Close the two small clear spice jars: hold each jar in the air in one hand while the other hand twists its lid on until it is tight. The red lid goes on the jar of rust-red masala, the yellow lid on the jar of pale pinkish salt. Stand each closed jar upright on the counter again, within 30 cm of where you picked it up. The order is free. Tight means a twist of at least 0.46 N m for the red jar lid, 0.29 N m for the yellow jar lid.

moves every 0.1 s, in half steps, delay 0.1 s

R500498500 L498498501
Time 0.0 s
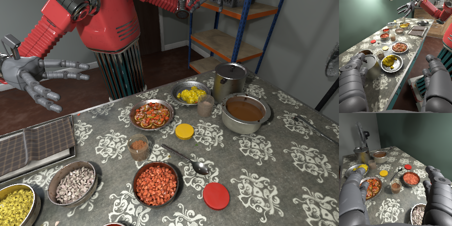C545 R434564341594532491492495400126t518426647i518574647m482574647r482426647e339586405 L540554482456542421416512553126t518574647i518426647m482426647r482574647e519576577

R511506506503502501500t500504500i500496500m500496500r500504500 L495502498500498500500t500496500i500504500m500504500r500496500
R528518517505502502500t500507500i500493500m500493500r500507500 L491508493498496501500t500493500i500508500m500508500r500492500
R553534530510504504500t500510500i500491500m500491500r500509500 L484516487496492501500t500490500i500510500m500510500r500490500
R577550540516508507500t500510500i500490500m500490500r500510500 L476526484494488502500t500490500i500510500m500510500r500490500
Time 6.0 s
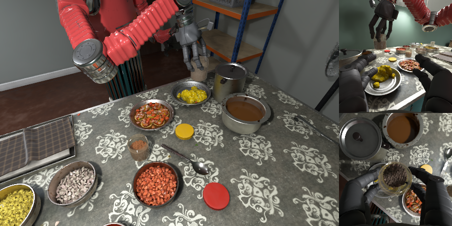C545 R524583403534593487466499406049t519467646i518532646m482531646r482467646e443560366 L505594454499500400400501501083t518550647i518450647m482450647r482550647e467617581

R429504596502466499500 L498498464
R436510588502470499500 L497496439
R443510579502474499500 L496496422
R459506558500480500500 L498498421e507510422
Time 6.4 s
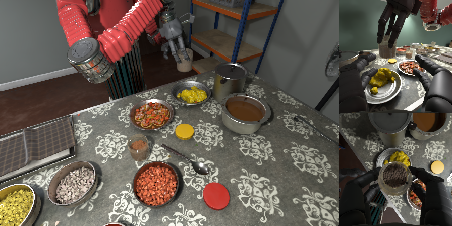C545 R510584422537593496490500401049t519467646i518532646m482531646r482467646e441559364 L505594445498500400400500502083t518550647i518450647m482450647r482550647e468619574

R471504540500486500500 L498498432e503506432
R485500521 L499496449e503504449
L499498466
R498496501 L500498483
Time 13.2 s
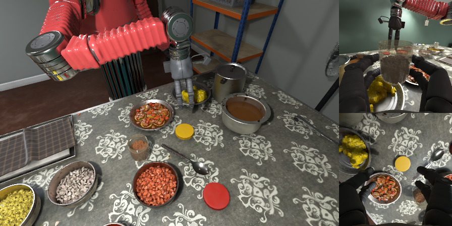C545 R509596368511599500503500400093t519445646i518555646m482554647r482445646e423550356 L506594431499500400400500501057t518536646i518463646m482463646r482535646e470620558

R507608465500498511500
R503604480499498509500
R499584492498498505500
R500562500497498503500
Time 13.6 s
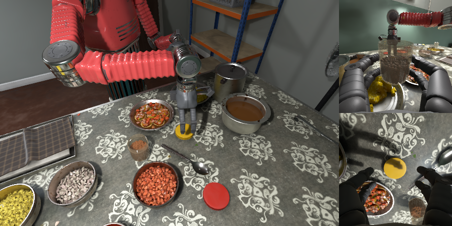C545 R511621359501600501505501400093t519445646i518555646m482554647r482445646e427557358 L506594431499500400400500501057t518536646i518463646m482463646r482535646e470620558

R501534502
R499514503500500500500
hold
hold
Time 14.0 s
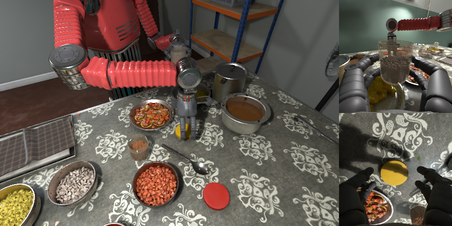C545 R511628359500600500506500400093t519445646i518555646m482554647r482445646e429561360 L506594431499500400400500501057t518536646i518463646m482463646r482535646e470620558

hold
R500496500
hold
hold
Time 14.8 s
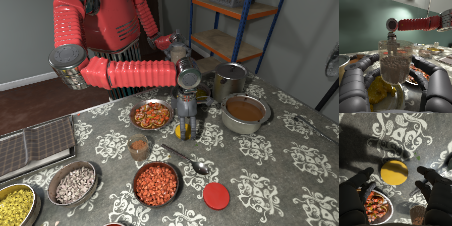C545 R511627359500600500506500400093t519445646i518555646m482554647r482445646e429561360 L506594431499500400400500501057t518536646i518462646m482463646r482535646e470620558

hold
hold
hold
hold
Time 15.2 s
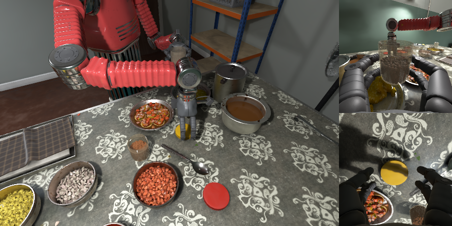C545 R511627359500600500506500400093t519445646i518555646m482554647r482445646e429561360 L506594431499500400400500501057t518536646i518462646m482463646r482535646e470620558

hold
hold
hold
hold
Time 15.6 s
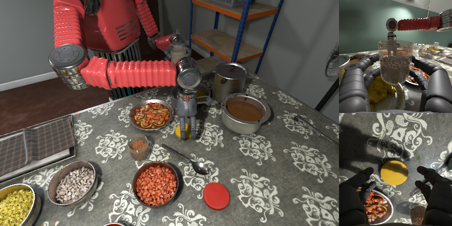C545 R511627359500600500506500400093t519445646i518555646m482554647r482445646e429561360 L506594431499500400400500501057t518536646i518462646m482463646r482535646e470620558

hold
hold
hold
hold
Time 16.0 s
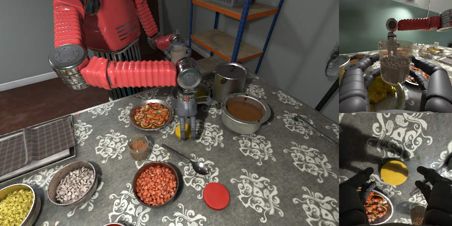C545 R511627359500600500506500400093t519445646i518555646m482554647r482445646e429561360 L506594431499500400400500501057t518536646i518462646m482463646r482535646e470620558

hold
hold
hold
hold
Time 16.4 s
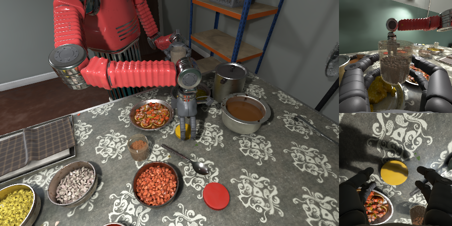C545 R511627359500600500506500400093t519445646i518555646m482554647r482445646e429561360 L506594431499500400400500501057t518536646i518462646m482463646r482535646e470620558

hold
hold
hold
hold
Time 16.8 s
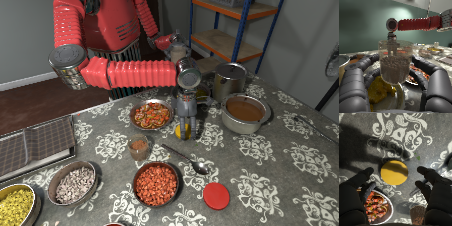C545 R511627359500600500506500400093t519445646i518555646m482554647r482445646e429561360 L506594431499500400400500501057t518536646i518462646m482463646r482535646e470620558

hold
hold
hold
R494514502t499506500i500497500m500498500r500503500
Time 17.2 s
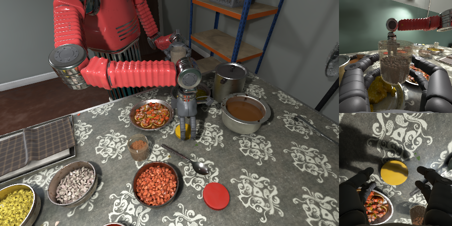C545 R511627359500600500506500400093t519445646i518555646m482554647r482445646e429561360 L506594431499500400400500501057t518536646i518462646m482463646r482535646e470620558

R493532505t499509500i500494500m500495500r500506500
R493536505t500511500i500491500m500491500r500509500
R497526503t500509500i500489500m500490500r500511500
R498514501i500489500m500489500r500511500
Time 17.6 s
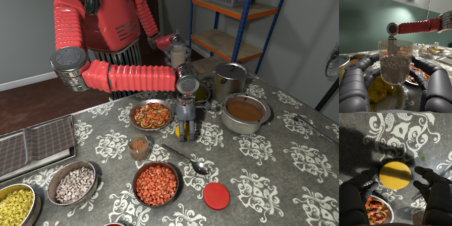C545 R510633360500600500506500400076t518456646i518547646m482548647r482452646e429563360 L506594431499500400400500501057t518536646i518462646m482463646r482535646e470620558

Rt500503500i500488500m500489500r500511500
R498500501t500504500i500488500m500488500r500511500
R499500503t500506500i500500501m500489500r500500501
Ri500492499m500492499r500509499
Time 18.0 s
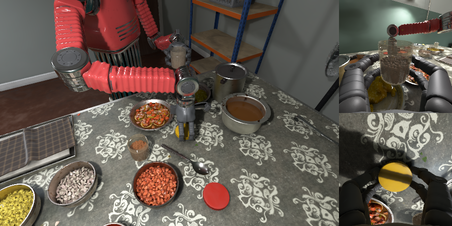C545 R510635360500600500506500400062t518460646i518538647m482538647r482461646e429563360 L506594431499500400400500501057t518536646i518462646m482463646r482535646e470620558

Rt500519497i500471493m500473494r500529493
Rt500532491i500453482m500455483r500547482
R498496501500498500500t500536488i500449478m500450479r500551478
R498476501500490500500
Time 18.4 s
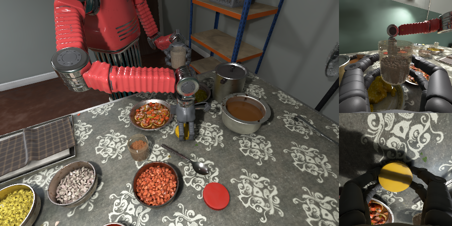C545 R510635360500600500506500400057t519463646i518537646m482536646r482463646e429563360 L506594431499500400400500501057t518536646i518462646m482463646r482535646e470620558

R500448500500480500500
R500410500500466500500
R497386503500454500500
R499374513500444500500
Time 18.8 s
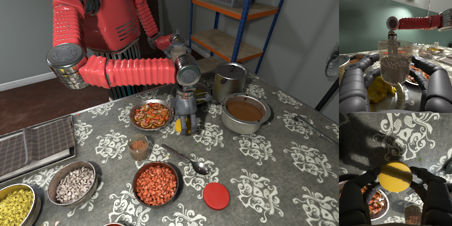C545 R510622360500600500524500403057t519464646i518537646m482536646r482464646e428560359 L506594431499500400400500501057t518536646i518463646m482463646r482535646e470620558

R498380527501440502500
R497384546501434502500
R496394566500432500500
R493412585500430500500
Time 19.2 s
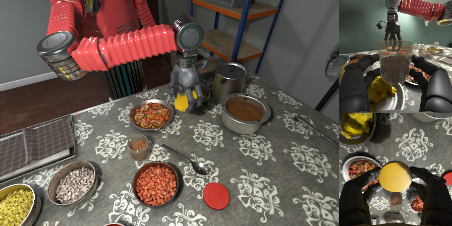C545 R510599367500600500563500422057t519464646i518537646m482536646r482464646e428551357 L506594431499500400400500501057t518536646i518463646m482463646r482535646e470620558

R492428598501432502500
R493442611501432502500e533478508
R493450617501434502500e539466510
R492454615501436502500e542460513
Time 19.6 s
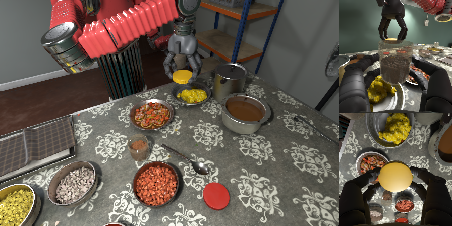C545 R508585388500600499592500461057t519464646i518537646m482536646r482464646e433546358 L506594431499500400400500501057t518536646i518463646m482463646r482535646e470620558

R492454615502436499500e549456519
R492458615502436499500e547452520
R493460617503434501500e557456529
R493466606501440502500e556468531
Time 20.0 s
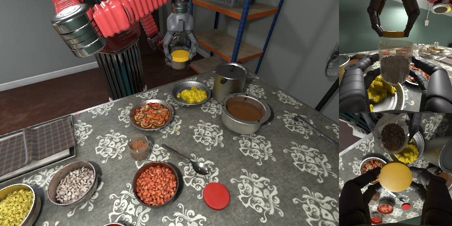C545 R507576411500600499600500507057t519464646i518537646m482536646r482464646e443537361 L506594431499500400400500501057t518536646i518463646m482463646r482535646e470621558

R494480591500450500500
R495500567502464499500
R497514540502478499500
R498512516500490500500
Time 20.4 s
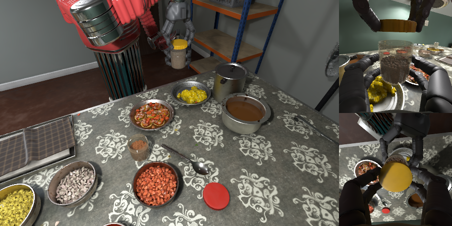C545 R506574428500600500592500538057t519464646i518537646m482536646r482464646e453533368 L506594431499500400400500501057t518536646i518463646m482463646r482535646e470620558

R498504505
hold
hold
hold
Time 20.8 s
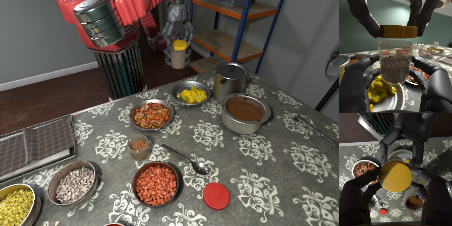C545 R506575429500600499591500541057t519464646i518537646m482536646r482464646e455534369 L506594431499500400400500501057t518536646i518462646m482463646r482535646e470620558

hold
Ri501449478m501451479r501549479
Ri501449478m501451479r501549479
Ri501450478m501451479r501549479
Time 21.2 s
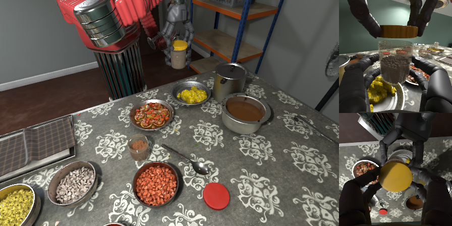C545 R506575429500600500591500541057t519464646i518537646m482536646r482464646e454534369 L506594431499500400400500501057t518536646i518462646m482463646r482535646e470620558

Ri501450478m501451479r501549479
Ri501450478m501451479r501549479
Ri501450478m501451479r501549479
Ri501450478m501451479r501549479
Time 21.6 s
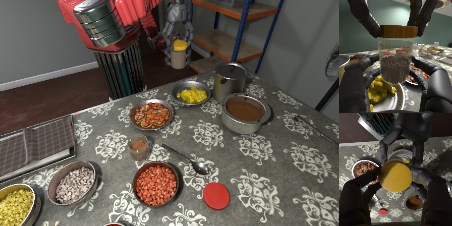C545 R506575429500600500591500541057t519464646i518537646m482536646r482464646e454534369 L506594431499500400400500501057t518536646i518462646m482463646r482535646e470620558

Ri501450478m501451479r501549479
R498498501502500499500i501450478m501451479r501549479
R497500493513496499500i501450478m501451479r501549479
R496504484523490499500i501450478m501451479r501549479
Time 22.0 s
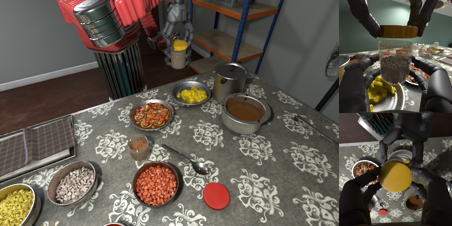C545 R506575429500600501591499541057t519464646i518537646m482536646r482464646e454534368 L506594431499500400400500501057t518536646i518463646m482463646r482535646e470620558

R498508484528488500500i501450478m502451479r501549479
R498510490523490499500i502450477m502451479r502549479
R499508503514494498500i502450477m502451479r502549479
R497504510i502450478m502451479r502549479
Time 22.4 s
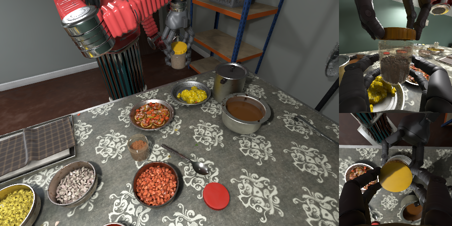C545 R506578427500598518588491547057t519464646i518537646m482536646r482464646e447539364 L506594431499500400400500501057t518536646i518462646m482463646r482535646e470620558

R498502512497500499500i502450478m502451479r502549479
R499500509494500500500i502450478m502451479r502549479
R499500509487500501500i502450478m502451479r502549479
R499502507480500499500i502450478m502451479r502549479
